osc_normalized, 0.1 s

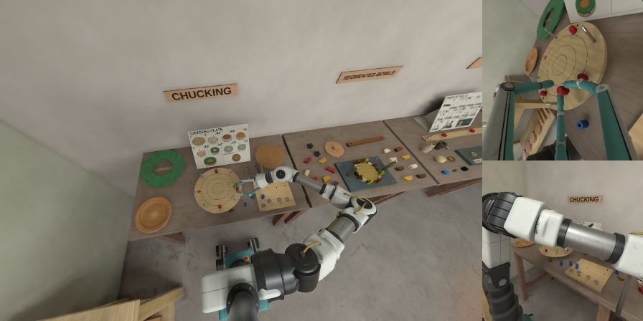R 455 -59 99, 10 81 -58, -7 -57 -82, 24, tips 0 -27 197, 13 1 197, -15 3 198. Base. Head -10 58. Camera 89 -22 1005, 52 -9 -85, -17 -98 -1

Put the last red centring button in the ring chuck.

[0.019, 0.125, -0.001, 0.000, 0.000, 0.000, 0.89, 0.000, 0.000, 0.000, 0.000, 0.000, 0.000, 0.000, 0.000, 0.000, 0.000, 0.000, 0.000, 0.000, 0.000]
